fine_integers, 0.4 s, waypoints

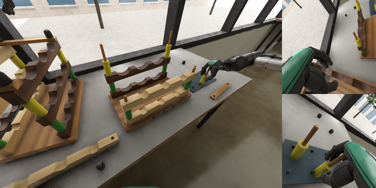R 705 -396 829, 18 1 -98, 98 10 18, 34, tips 15 23 124, 24 71 125, 7 71 125, -10 40 66, -21 39 60. L 491 333 1162, 1 1 -100, -90 43 0, 40, tips 15 -19 124, 23 -74 125, 6 -75 126, -10 -41 66, -22 -39 59. Base. Head 0 30. Camera 201 0 1186, 70 0 -71, 0 -100 0
70497,-39593,82949,20192,22292,1968,3359,1515,2269,12403,2376,7124,12533,655,7130,12477,-976,4016,6630,-2128,3882,5983,49061,33277,116229,-16767,26482,28,4031,1526,-1914,12431,2347,-7418,12520,636,-7473,12563,-970,-4064,6594,-2164,-3914,5932,0,0,0,-32,5317

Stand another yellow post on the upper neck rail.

70494,-39597,82950,20195,22293,1962,2096,1527,2863,12402,2377,6280,12537,653,6475,12478,-978,4018,6645,-2104,3884,5987,49069,33286,116199,-16738,26489,18,3988,1515,-1911,12431,2342,-7398,12516,634,-7469,12566,-974,-4084,6612,-2138,-3951,5895,30,0,-2,-43,5313
